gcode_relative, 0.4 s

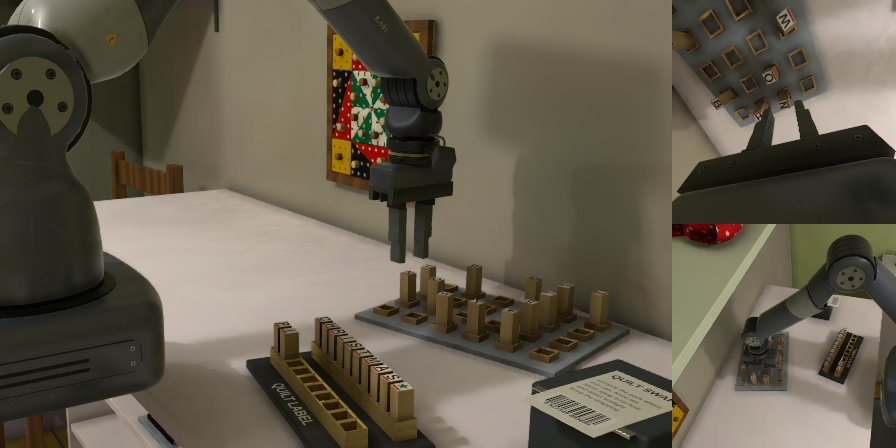R 577 99 84, 0 0 -100, -99 -10 0, 32. Base. Camera -77 -730 351, 53 82 -21, 84 -54 1

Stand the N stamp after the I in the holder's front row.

G91 G1 X-0.8 Y0.5 Z-11.2 A0.0 B0.0 C0.7 S31.9
